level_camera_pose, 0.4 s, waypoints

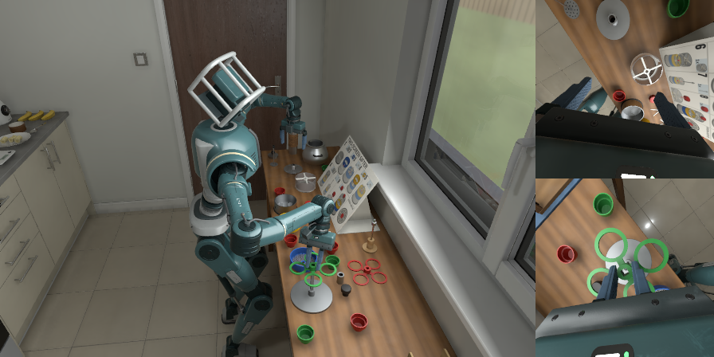R 128 903 897, -14 94 -32, -92 -1 38, 25. L 103 824 1643, 0 100 1, 83 1 -56, 110. Base. Camera 1057, -1 53 85, 100 3 0
R532726474486594468408499538025 L526706661500600501583501444110 B500500500

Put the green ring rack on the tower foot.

R532729474485594468408499539019
